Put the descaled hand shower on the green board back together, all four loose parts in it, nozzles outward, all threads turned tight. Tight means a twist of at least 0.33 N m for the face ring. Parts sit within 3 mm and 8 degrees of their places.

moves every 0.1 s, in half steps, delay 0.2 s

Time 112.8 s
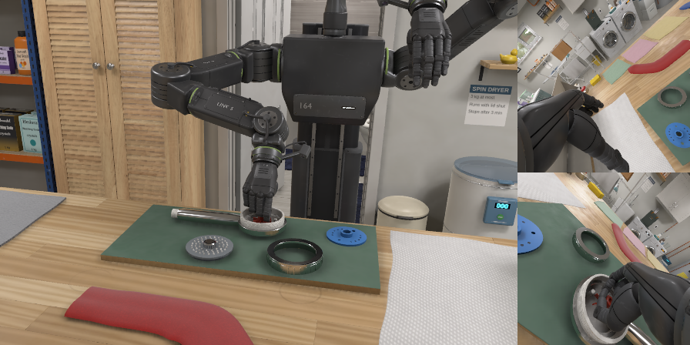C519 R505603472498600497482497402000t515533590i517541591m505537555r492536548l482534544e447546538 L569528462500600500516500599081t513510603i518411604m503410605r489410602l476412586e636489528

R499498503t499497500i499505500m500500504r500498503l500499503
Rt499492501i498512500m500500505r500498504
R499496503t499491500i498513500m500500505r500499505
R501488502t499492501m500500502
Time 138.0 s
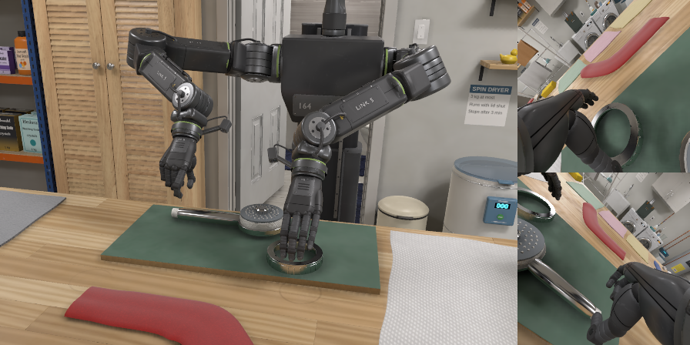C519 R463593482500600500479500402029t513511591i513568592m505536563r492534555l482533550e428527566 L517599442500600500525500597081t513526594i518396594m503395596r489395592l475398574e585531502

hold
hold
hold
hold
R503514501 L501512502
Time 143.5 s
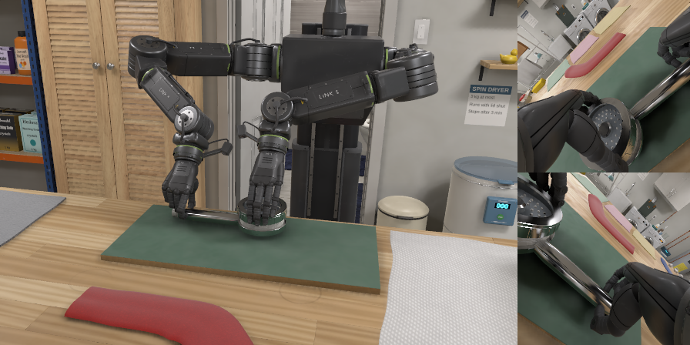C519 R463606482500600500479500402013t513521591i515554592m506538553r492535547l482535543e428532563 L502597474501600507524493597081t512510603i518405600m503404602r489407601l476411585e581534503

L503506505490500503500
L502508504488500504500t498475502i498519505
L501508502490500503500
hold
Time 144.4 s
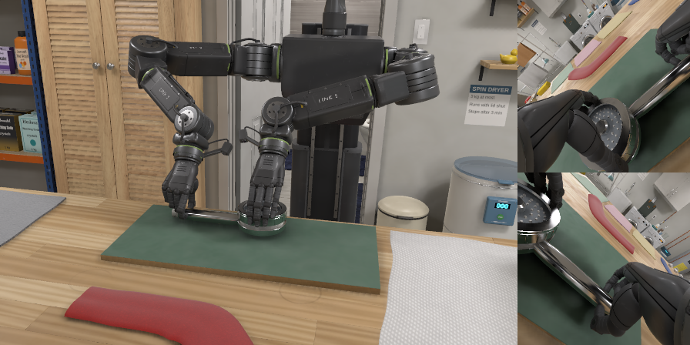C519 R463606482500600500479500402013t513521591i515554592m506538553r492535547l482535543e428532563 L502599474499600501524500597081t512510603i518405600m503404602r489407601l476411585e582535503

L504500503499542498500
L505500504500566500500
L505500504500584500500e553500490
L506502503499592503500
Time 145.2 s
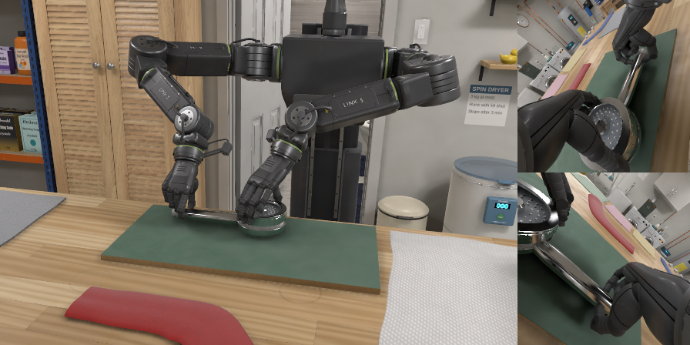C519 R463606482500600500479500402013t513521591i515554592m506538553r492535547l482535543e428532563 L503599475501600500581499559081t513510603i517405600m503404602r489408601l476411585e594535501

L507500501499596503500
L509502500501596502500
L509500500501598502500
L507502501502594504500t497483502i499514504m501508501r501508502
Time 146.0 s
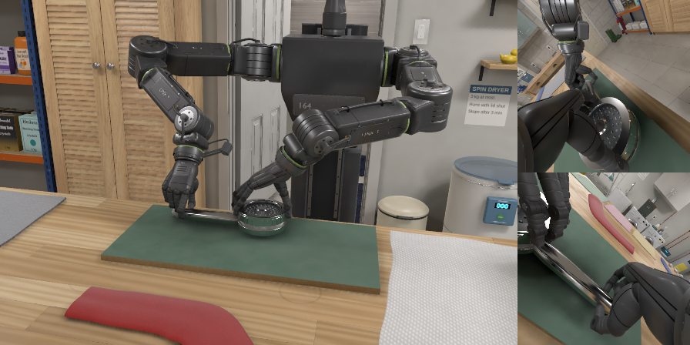C519 R463606482500600500479500402013t513521591i515554592m506538553r492535547l482535543e428532563 L504599474500600500594500467081t513511602i518403599m503402601r488406601l476411585e589549502

L497488499500448500500t500501499i500499499m500498498r501498498e534472491
L498490501499406498500t500505497i500496497m500496497r500494496l500495496e552448486
L499494503500382500500t498507496m501498498r500494496l500494495e548426488
L499496507499376503500e530432493
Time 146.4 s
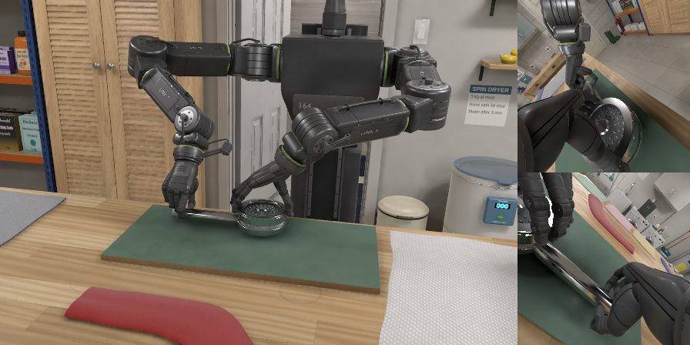C519 R463606482500600500479500402013t513521591i515554592m506538553r492535547l482535543e428532563 L504598474502600500599498486081t513514601i518401598m503400599r489403598l476408583e592545501

L498498508500372504500t499504498i500500501e510468497
L495498507498366505500t501502499i500502502l500498498
L494496501498360505500
L492494498496358505500t501500500r500501501l500501501e429492511
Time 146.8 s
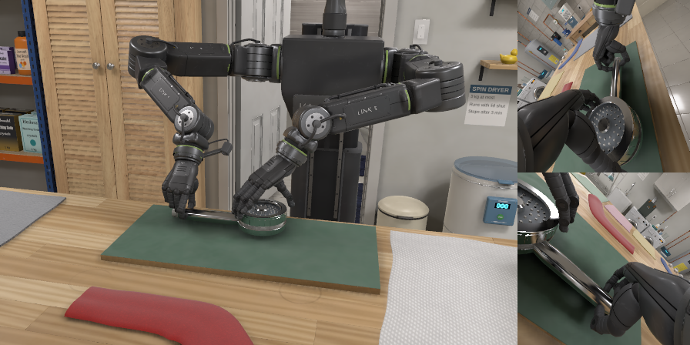C519 R463606482500600500479500402013t513521591i515554592m506538553r492535547l482535543e428533563 L504598475503600501585497553081t512521597i518399597m504399598r489399596l476403579e595538501

L494496497496380505500t500494504m500506504r500507504l500505504e423490514
L496498497495416503500t500491505m500508505r500508505l500503503
L500500500496456500500t500492503i500505502m500501500r500505503
L503500501497490499500t500501499i500504502m500501501l500504503
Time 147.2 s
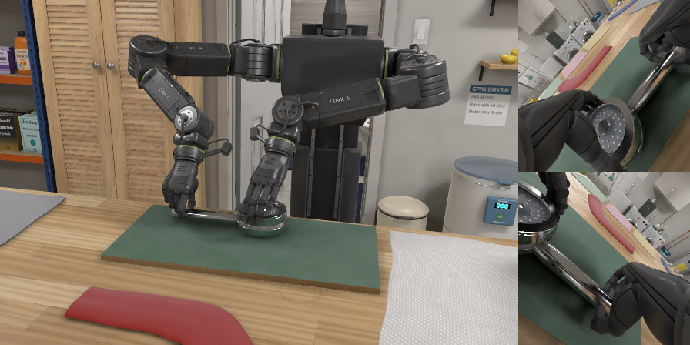C519 R463606482500600500479500402013t513521591i515554592m506538553r492535547l482535543e428532563 L502598474500600501534499594081t512517600i518400598m504403601r489404599l477407582e585536502

L504500503500536500500t501506497i500504503r500503502
L505500504500582500500m500499500e553498490
L506500503500616500500t500504498i500504502
L509500504500634500500t500489504m500504501r500501500
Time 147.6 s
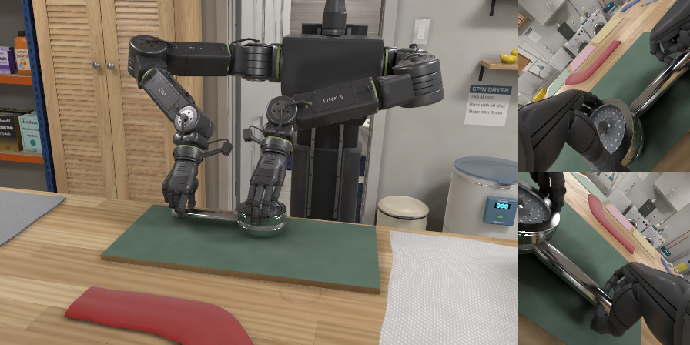C519 R463606482500600500479500402013t513521591i515554592m506538553r492535547l482535543e429532563 L502598474500600500543499590081t513520599i518403600m504403602r489408601l477411585e587536502

L508498502499640503500t500476507i500512504m500508502
L507496501500638504500t501466506i500517505m500511502
L507496496500636504500i500517505m500510502
L505498497501638506500t500472503i501520506m500512503r501506502l500501501
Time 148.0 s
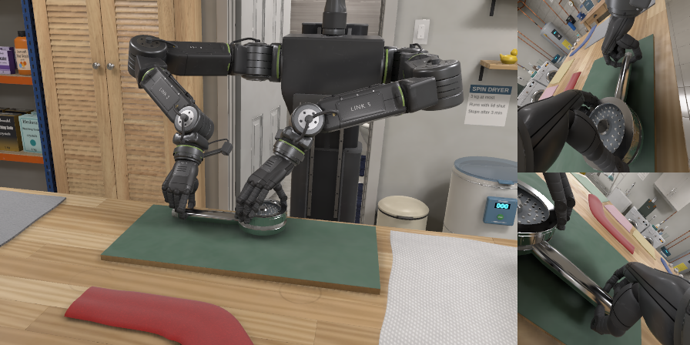C519 R463606482500600500479500402012t513521591i515554592m506538553r492535547l482535543e428532563 L504599474503600501593497537081t513511602i517403600m504405602r489408601l476411585e595539501

L504498500502624508500t499487503i500510504m500506502r500503501
L504498503502592508500t498501500i500500501m500500499r500499500l500499500
L504496503t498502499i500499499m500499498r500498499l500498499
L504494503502516504500t498502499i500499499m500498498r500497498l500497498
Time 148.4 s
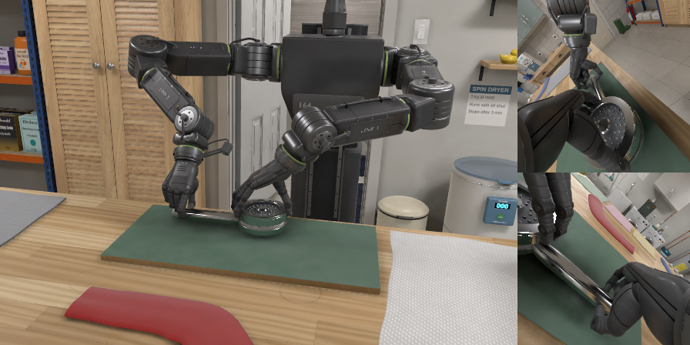C519 R463606482500600500479500402012t513521591i515554592m506538553r492535547l482535543e428532563 L504598474501600500596499472081t514511602i517402600m504405602r489409602l476412585e589548502

L502492504501474502500t501502499i500499499m500498499r500497498e519488492
L502494504500426500500t500503498i500498498m500497498r500496498l500497498
L500496504500392500500t498502498i500498498l500497498
L498498505501374502500t500503499i500499499r500497498l500497498
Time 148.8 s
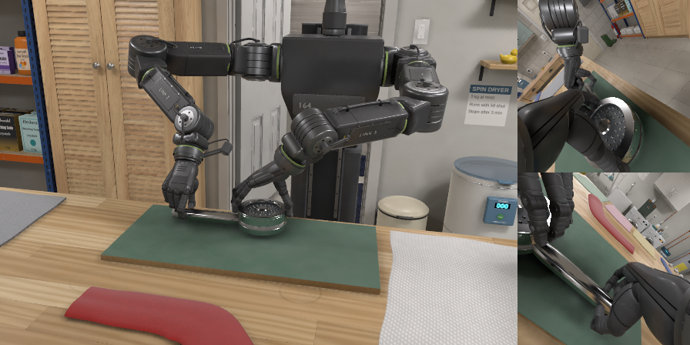C519 R463606482500600500479500402012t513521591i515554592m506538553r492535547l482535543e428532563 L504598474501600500598499478081t514514601i517400598m504402600r489405599l476409583e590547502

L498498508500370504500t500504498r500495497l500494495e520444494
L495496507500366504500t500504498i501500500m500499500l500496497
L494496506498360505500t499504498l500497497
L493494499497356504500t500503499e435482510
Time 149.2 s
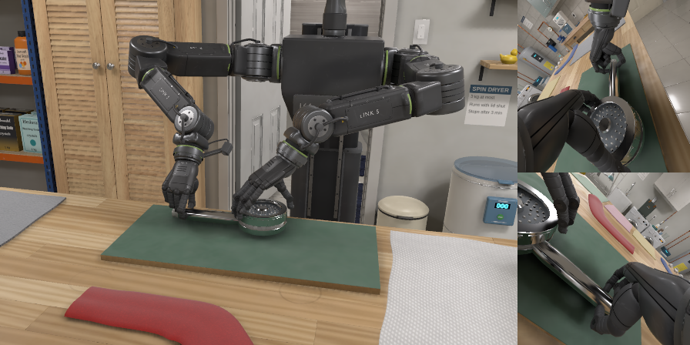C519 R463606482500600500479500402012t513521591i515554592m506538553r492535547l482535543e428533563 L504598474503600501589497546081t513519598i517399597m504400599r489400597l476403579e595538501

L495496498496368505500t500498502i500504503m500504503r500506503l500504503e419482514
L496498497495402503500t500495503i500510507m500510506
L499500498496438502500i500510506m500505503r500506503l500504504
Rt503517491r499501500 L502500499497468499500i500507504m500505503r500505503l500505504
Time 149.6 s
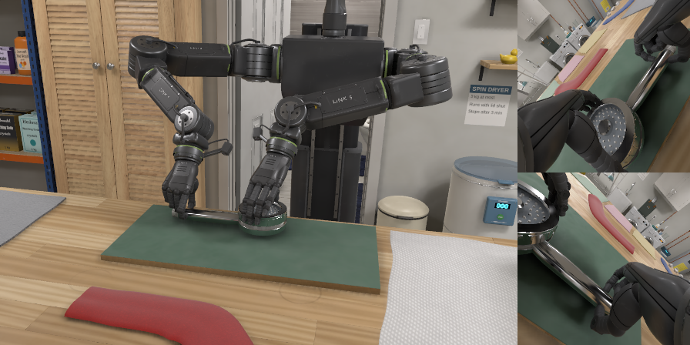C519 R463606482500600500479500402012t513521591i515554592m506538553r492535547l482535543e428532563 L503598474500600501537499593081t513519599i517402600m504403601r489403598l476406581e585535502

Lt500499500i499503501m499500500
Lt501496501i499509503m500502500r500508502l500507505
Lm500502500
L503502505502498499500t501496501
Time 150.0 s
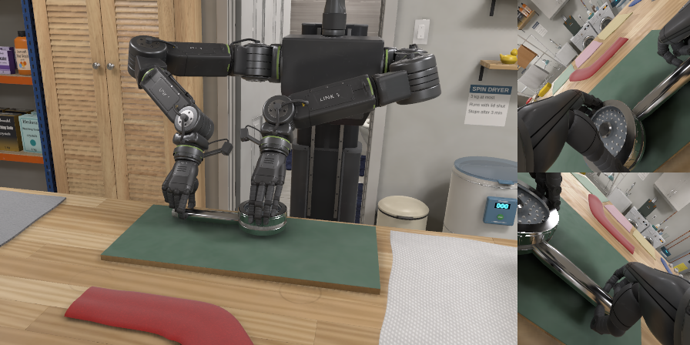C519 R463606482500600500479500402012t513521591i515554592m506538553r491536547l482535543e428532563 L502598473500600499525501597081t512517600i519405602m503407603r489409601l476411585e582534503

Lt501496501
L503504505t501495502
L503504505502502499500t501494502m500502500r501502501
L505504504502510499500t501493502i498509503
L505504504502530499500t501492503i498510504m500502501
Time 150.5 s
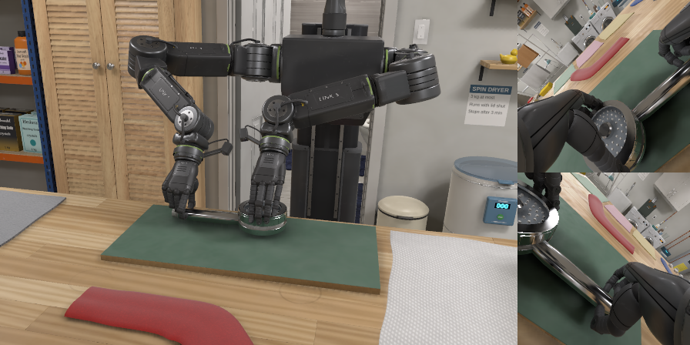C519 R463606482500600500479500402012t513521591i515554592m506538553r491536547l482535543e428532563 L502598473499600499524501597081t512516600i519406602m503408603r489412601l476415587e582534503

L506504506504570498500t500491503m500503501r500503501e544498490
L506504506504604498500t498490503i499511504e561502488
L508504507502626499500t498488503i500512504e567504489
Re501504497 L509504504502634499500t497488503i500513505m501504501r501503501e557522492
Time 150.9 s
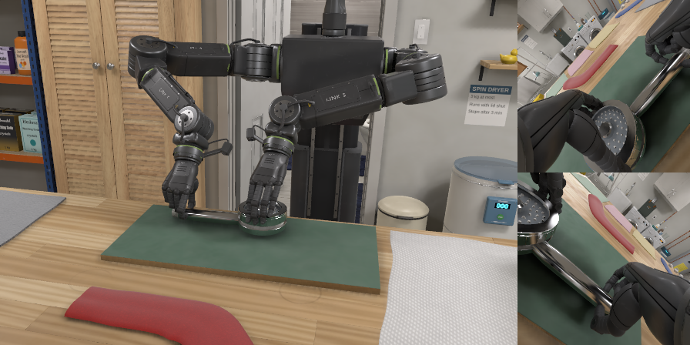C519 R463606482500600500479500402012t513521591i515554592m506538553r491536547l482535543e428532563 L503598474500600500552500586081t514515601i517406602m503408604r489412602l476415587e588534502

L510504502501636502500t497488502i500515505m501506501
L508504498502634504500t496488502i499518506m501508501r502505501
L510504497500636504500t497487502i498517506
L510506497502636504500t498490502i499513505m501506501r501504501
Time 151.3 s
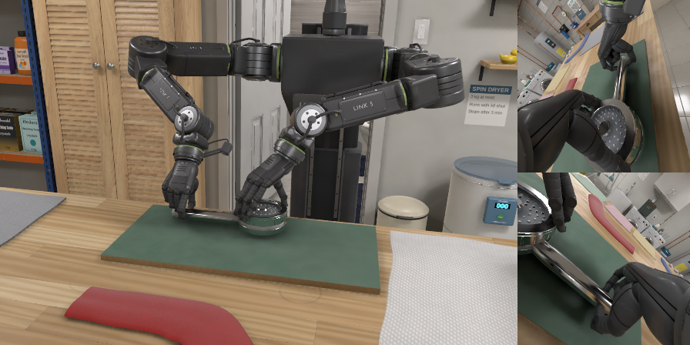C519 R463606482500600500479500402012t513521591i515554592m506538553r491536547l482535543e428533563 L503598474502600500596498529081t514513602i519404601m503407603r488411602l476415587e595538501

L508506498503610505500t498497501i499504502m500502501r500501500
L507506501505574504500t499501500i500499500m500499500r499499500
L505502502502532504500t498501499i500498499m500499499r500498500l500499499
L505498502501498502500t499501499i500498499m500498499r500498500l500498499
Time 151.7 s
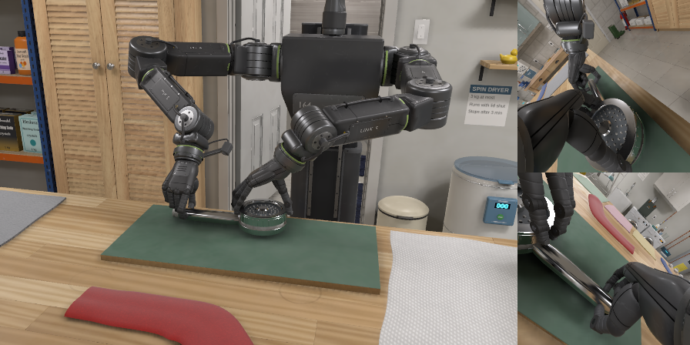C519 R463606482500600500479500402012t514521591i515554592m506538553r491536547l482535543e428533563 L504598474501600499595499468081t515514602i519403601m503406603r488410602l476415587e588548502

L504496503500450500500t499502498i500498498m500498498r500498499l500497498e543480491
L502496504500408500500t500505497i500494496m500495496r500493496l500494496
L500496504500384500500t499506497i499495495m500493495r501490494l500491493
L499498507502376504500i498495494m500495496r501492495l500490492
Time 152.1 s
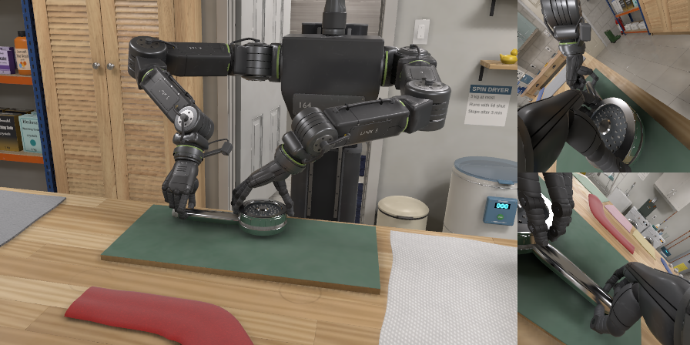C519 R463606482500600500479500402012t514521591i515554592m506538553r491536547l482535543e428533563 L504598473502600499599498486081t514517600i520400599m503402601r488407600l477413586e592546501

L497498506501372506500i498499497m500499499e504440498
L495498507501370506500i499502501m500501501
L493496504500364504500
L493494499497360504500i500501501l499499499
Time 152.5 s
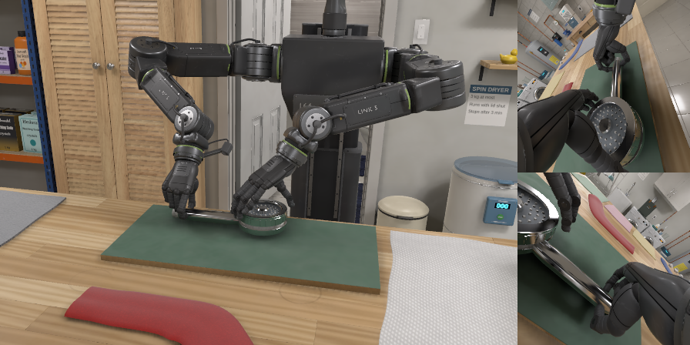C519 R463606482500600500479500402012t514521591i515554592m506538553r491536547l482535543e428533563 L504598474502600501585498552081t513521598i517397595m503398598r489399595l477405581e595536501

L494496497495378503500t500495503i500504503m500505504r500506504l499506505e426496514
L496498497495412503500t500494503i500509506m500511507r500511507
L500500500t500491505i500510507m500508505r500508505l500503502
L503502501498486501500t500492503i500505502m500502500
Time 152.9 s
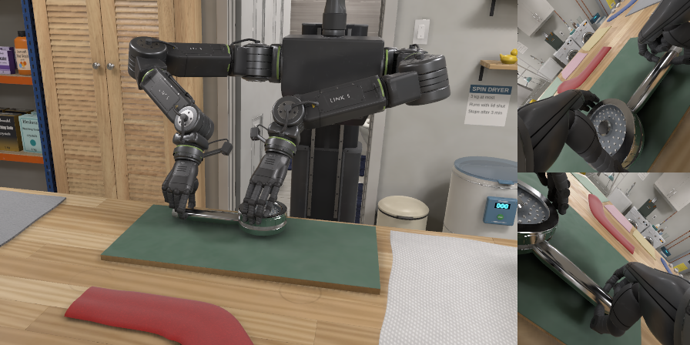C519 R463606482500600500479500402012t514521591i515554592m506538553r491536547l482535543e428533563 L502598474500600501535500594081t513518600i517401599m503403602r489404599l477410585e585534502

L504502503499532498500t500481504i500509502m500503499r500501500
L506502503501578497500t501470504i499514503m500507500l499499499
L506502503502612499500t500476504i500513503m500506501e569502488
L508502502500630500500t500474503i500515504m501508501
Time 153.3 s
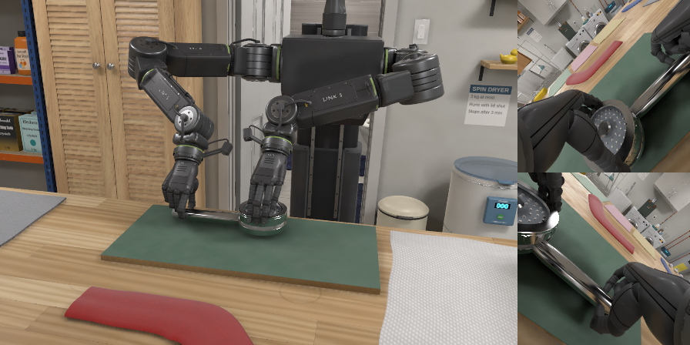C519 R463606482500600500479500402012t514522591i515554592m506538553r491536547l482535543e428533563 L503598474500600500542500591081t513512602i517405601m503406602r489408601l477413586e586535502

L507500501501636502500t499473503i499517505m501510502
L508500498500634504500t499471502i499520505m501513502r501503501l500499499
L507500496500634504500r501505502
L507500496500638504500
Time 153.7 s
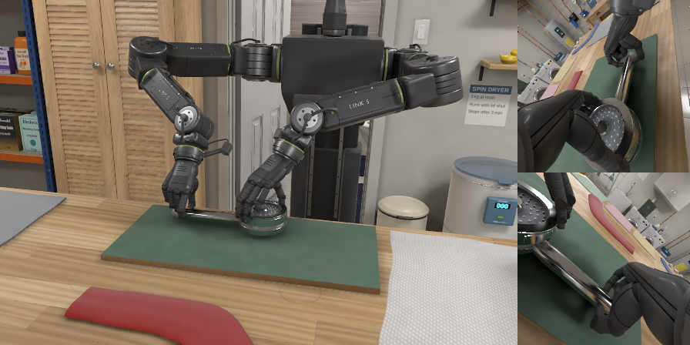C519 R463606482500600500479500402012t514522591i515554592m506538553r491536547l482535543e428533563 L503598475503600501591497541081t514510603i518404600m502405602r489407601l477414587e595537501

L505500497501630506500t498483502i499512504m501508502r500503501l499498499
L504502500504600507500t498498500i499502501m500501500r500500499l500499499
L504500503503562505500t498501499i500500499m500499499r500499499
L502498504502524504500t498502499i500499500m500499499r500498499l500498499
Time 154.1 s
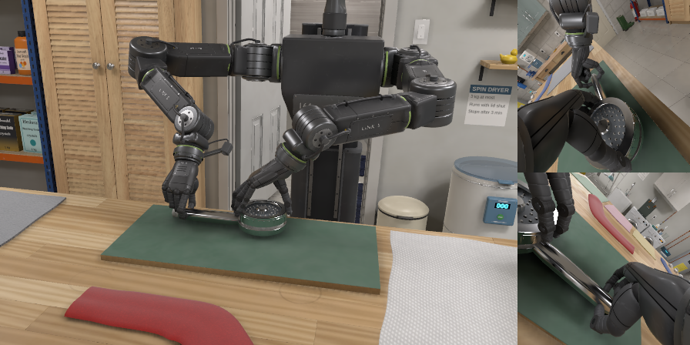C519 R463606482500600500479500402012t514521591i515554592m506538553r491536547l482535543e428533563 L504598474502600499597498474081t517510603i518403600m502404602r489408601l477414587e589548502

L502494504501484502500t498503499i500499499m500498499r500497499l499496498e514492497
L500494504501436502500t498503498i500498498m500498498r500497498
L499496503500398500500t502508496i500496497m501496497r500493496l499493495
L498496505501380502500t499508496i500497498l500490492e546426489
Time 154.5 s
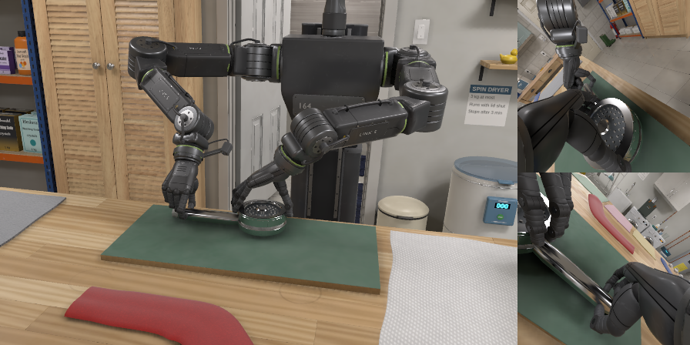C519 R463606482500600500479500402012t514521591i515554592m506538553r491536547l482535543e428533563 L504598474501600499597499475081t514513601i518401599m502402600r489405599l477412586e590547502

Re501502497 L498496508500374504500t498506497i500499500m501498500r501496497l500491493e522430495
L498496508501372506500i500501501
L494496506500368504500
L494496501498362505500
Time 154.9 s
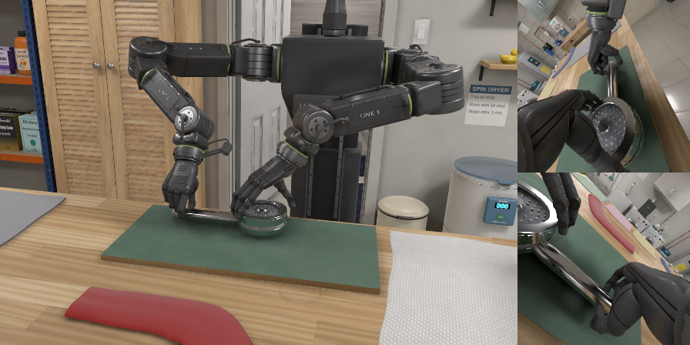C519 R463606482500600500479500402012t514522591i515554592m506538553r491536547l482535543e428533563 L504598474503600500591498541081t513521597i518399597m503399599r490399596l477404579e595537501

L493496499496362505500t500499501i500504502m500503502r500501501l500502502
L496498497495388503500t500492505i500507504m500506504r500507505l500508506
L499500498496422502500t500490506r500510507l500506505
Li500505503m500506503r500505503
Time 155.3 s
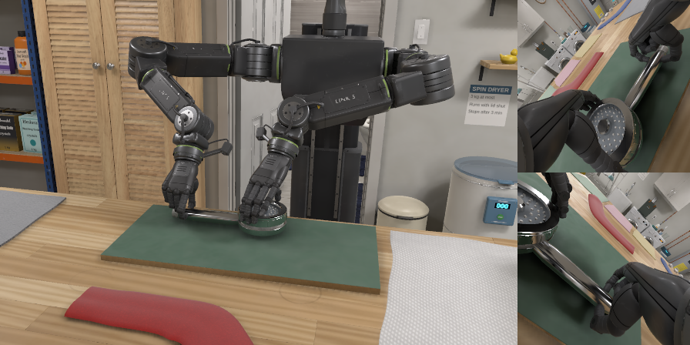C519 R463606482500600500479500402012t514522591i515554592m506538553r491536547l482535543e428533563 L503598474500600501542499591081t513520599i518403599m503401601r490401597l477405581e586535502

Li499499499m500507503r500505502l500503502
L503500501499492498500t500487504i498506502m500504501r500503501l500504502
Lt500475505i498511504m500506501l500503502
Lt500467505i499516505m500508501r500503501
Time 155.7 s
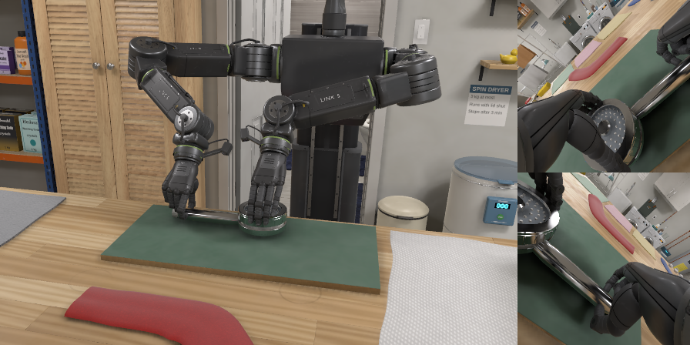C519 R463606482500600500479500402012t514522591i515554592m506538553r491536547l482535543e428533563 L503598474500600500525500597081t513514602i519404600m503405603r490408601l477411585e583535503

Lm500509501r500505501
Lt500469504i499517505m500510501
L503502501500506500500t500467504i498518505m500511502
L503502501500518500500t500465504
L504502503501554502500i498518505e538498491
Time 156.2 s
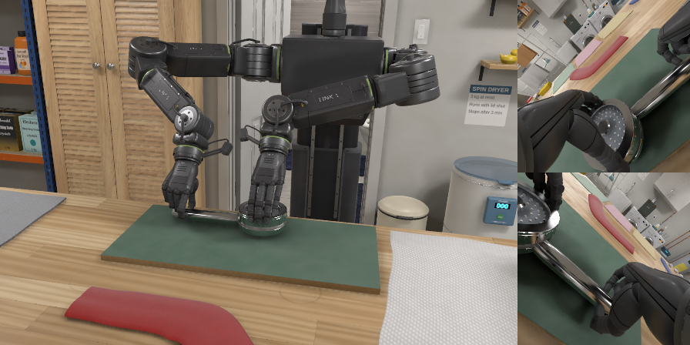C519 R463606482500600500479500402012t514522591i515554592m506538553r491536547l482535543e428533563 L502598474500600500524500597081t513512603i519405601m503405603r489409601l477412586e582535503

L505502502501592502500r502504501
L508502502501622502500m502511502
L508504502501636502500t498466504
L507502501499640503500
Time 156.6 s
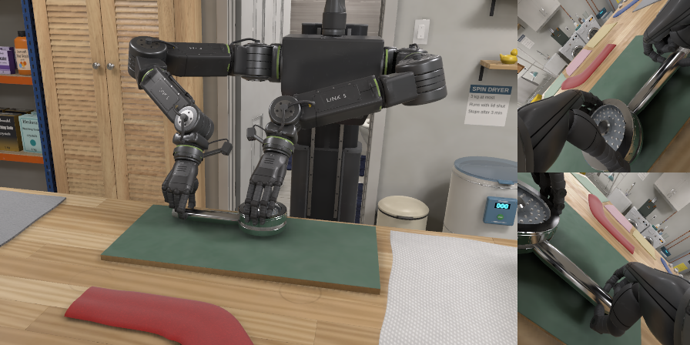C519 R463606482500600500479500402012t514522591i515554592m506538553r491536547l482535543e428533563 L503598474501600501553499585081t514511603i518405601m502405603r489409601l477412586e590535501

L506502499498638505500t498469503
L507502496498636505500
L507502496500638504500t499473504i498516505m501511502
L504502500501618506500t499488503i499507503m500505501r501502501
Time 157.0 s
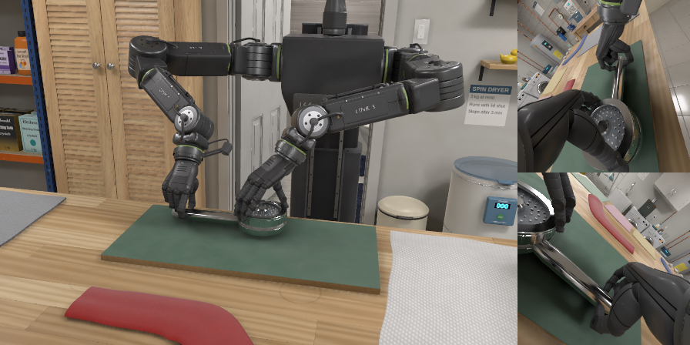C519 R463606482500600500479500402012t514522591i515554592m506538553r491536547l482535543e428533563 L504598474503600500597497525081t512511603i519404601m503404603r489408601l477412586e595542501

L503502501503586505500t499500500i499500500m499500500r499500500
L504500503503544505500t499501499i500499499m500499499r500499499l500499499
L502498504501510502500t499501499i500499499m500498499r500498498l500498498
L502494504500464500500t499501499i500498499m501497498r500497498l500497498e530486493
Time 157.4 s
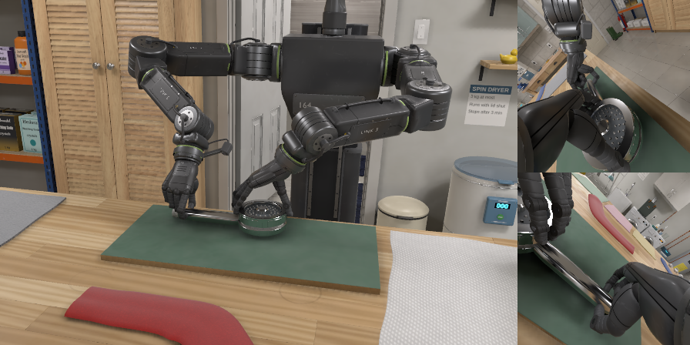C519 R463606482500600500479500402012t514521591i515554592m506538553r491536547l482535543e428533563 L504598474501600499594499467081t513513602i519403600m502404603r489407601l477412586e587549503

L499494503500418500500t499503498i500496498m500496498r500495497l500495497
L500496504500386500500t500508495i500495496m500496497r500493496l500492494e556432486
L499498507499374503500i499498498m500498498e538424491
L498498508500370504500t500505497i499501500r501497498e512436496
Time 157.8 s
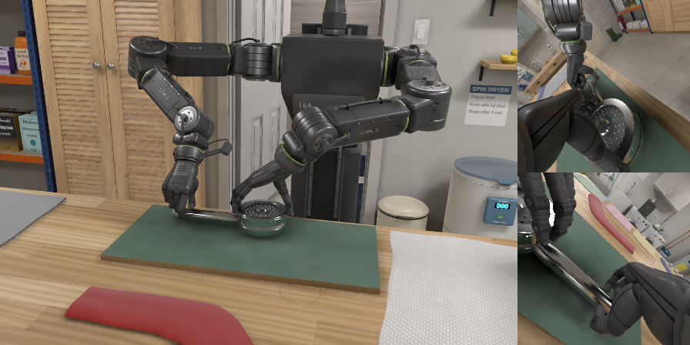C519 R463606482500600500479500402012t514522591i515554592m506538553r491536547l482535543e428533563 L504598473502600499599498489081t513515601i519400598m503400600r489403598l476408583e593544501

L495498507501366506500
L493496504498360505500m501500500
L493494499497356504500e431484512
L494494497496372505500t500495503i500505504m500507504r500505503l500505504e420482515
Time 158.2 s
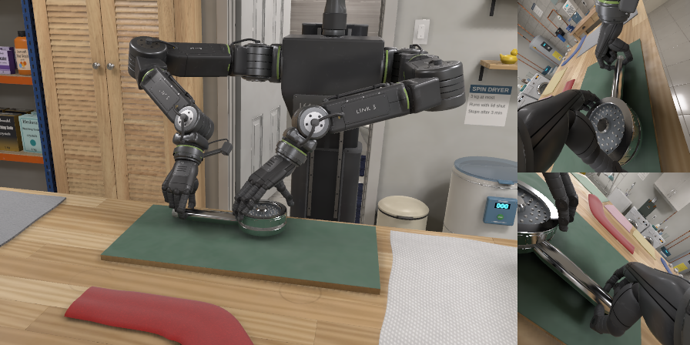C519 R463606482500600500479500402012t514522591i515554592m506538553r491536547l482535543e428533563 L504598474503600501582497557081t513521597i518400597m503399599r490399595l477404579e593535501

L496496497495408503500t500489506i500511507m500511506r500510507
L500500500t500493503i500504501m500503500r500506504
L503500501497484499500t500484504i499508502m500504500r500504503l499502501
L505502502500526500500t501474504i499513503m500506500
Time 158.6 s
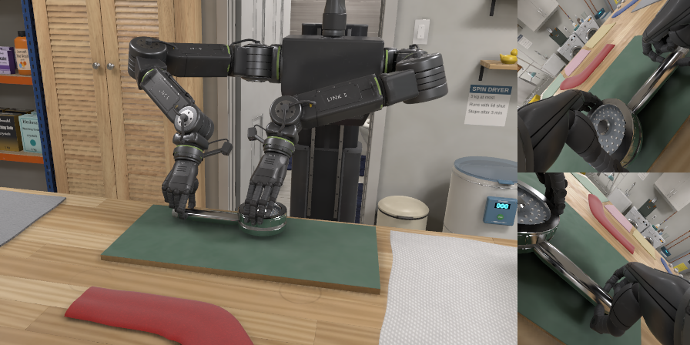C519 R463606482500600500479500402012t514522591i515554592m506538553r491536547l482535543e428533563 L502598474500600501532499595081t512515601i518404601m503405603r490405600l477408583e583533503

L506502503500572500500t501472504i499515504m500509502
L506500503500608500500t499474503i499516504m500510502r500502500l500499499e566502488
L508500502500628500500t498473503i499518505m501512503r500508502l500499500
L508500502501634502500r501507502
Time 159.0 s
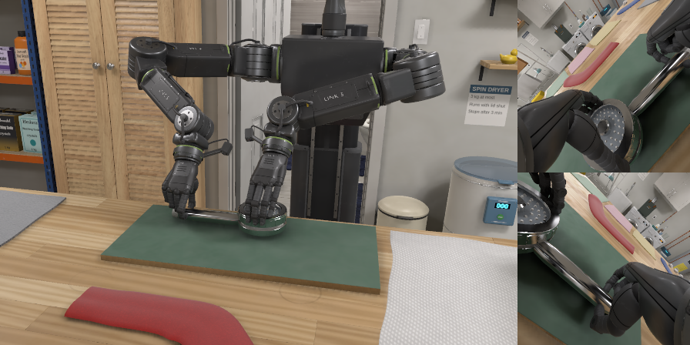C519 R463606482500600500479500402012t514522591i515554592m506538553r491536547l482535543e428533563 L503598474500600500548499588081t514510602i518405600m503405601r489406601l477412586e588533502

L509500500499632503500t498474502r501505501
L508500498500630504500t498474502i499519505
L507500496500634504500
L505500497503632505500t498482502i499513504m501509502r501503501
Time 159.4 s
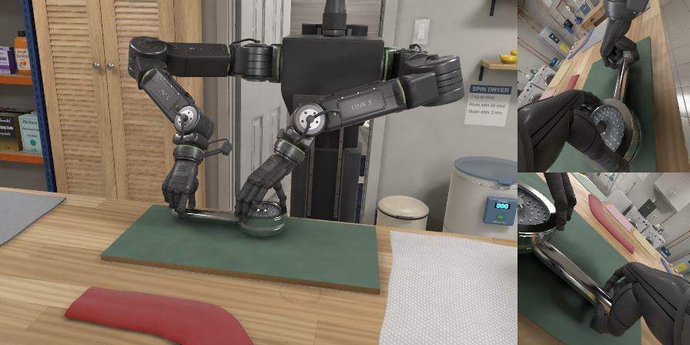C519 R463606482500600500479500402012t514522591i515554592m506538553r491536547l482535543e428533563 L504598474502600500594498535081t513510603i518405600m503405602r489407601l477411585e595538501

L504502500503606505500t499495501i500504501m500502500r500501500
L504500503503568505500t499501500i500499500m500499500r500499500
L502498504502530504500t499502499i500499499m500499499r500498499l500499499
L502494504501494502500t499502499i500498499m500498499r500498499l500497498
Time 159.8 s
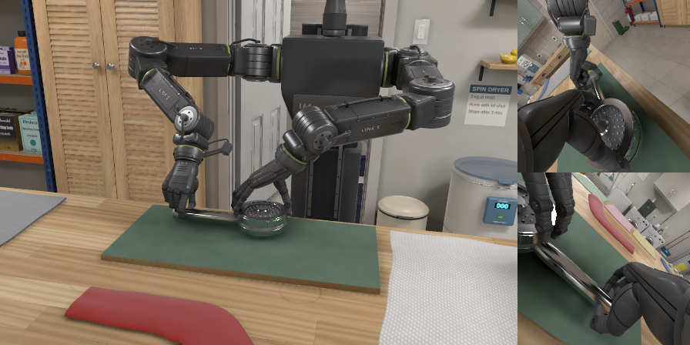C519 R463606482500600500479500402012t514522591i515554592m506538553r491536547l482535543e428533563 L504598473501600499596499471081t514510603i519404600m503404601r489407600l477411585e588548502

L500494504500444500500t499502499i500498498m500497498r500497498e540476490
L499496503500404500500t499503498i500496497m500496497r500496498l500496497
L498496505501382502500i500498498m500498498r500497498e548422488
L499498507500376504500t499505497i500499499r500496497l500495495e530434493
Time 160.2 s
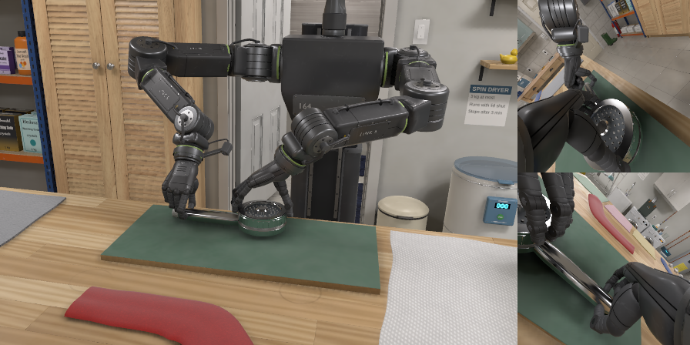C519 R463606482500600500479500402012t514522591i515554592m506538553r491536547l482535543e428533563 L504598473502600499598498480081t513514601i519402598m503401600r489404599l476408583e592545501

Re501500497 L498498508500372504500t499505498i499500501l500495496e506460499
L495496507500366504500t499505498
L494494501498358505500m501500500
L492494498496356505500t500501500m501499500r501501501l500502501e427496512
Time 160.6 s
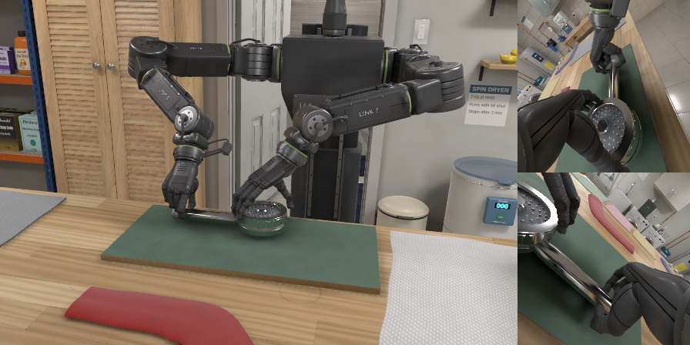C519 R463606482500600500479500402012t514522591i515554592m506538553r491536547l482535543e428533563 L504598474503600501589497546081t512519599i518400597m503400598r489400596l476403578e594537501

L495496496496382505500t501495503r501506504l500507505e428494513
L497500499495418503500t501493504r500511506l500510507
L500500500496454502500t501493503i500503501r500504503l500503503
Lt500491502i500511505m500507503r500503502l500502502
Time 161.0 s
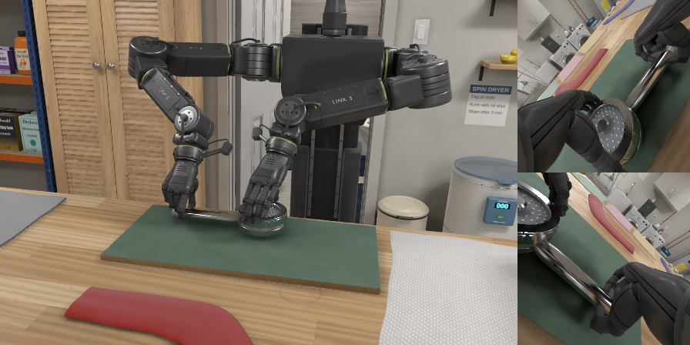C519 R463606482500600500479500402012t514522591i515554592m506538553r491536547l482535543e428533563 L503598474500600501537499593081t512519600i518400598m504399598r490403598l476406581e585536502

L503500501t500478504i500516507m500510504r500503501l500502502
Lt501468503i499520507m500513504r500505502
Lr500505502
Li499519505
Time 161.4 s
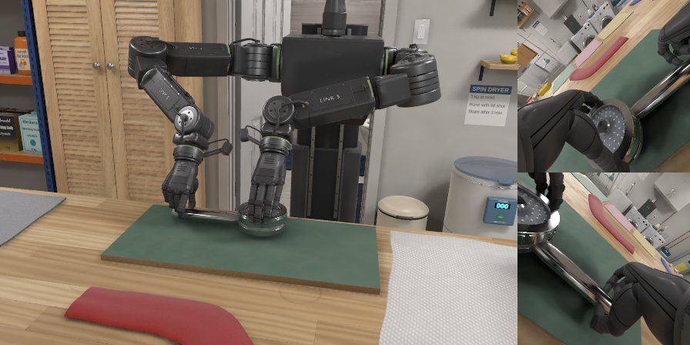C519 R463606482500600500479500402012t514522591i515554592m506538553r491536547l482535543e428533563 L502598474499600500524500597081t512511602i518404601m504404601r489407601l476411585e583536503

Lr500505502
L504502503502506499500r501506502
L502502504502516499500
L504502503502550499500
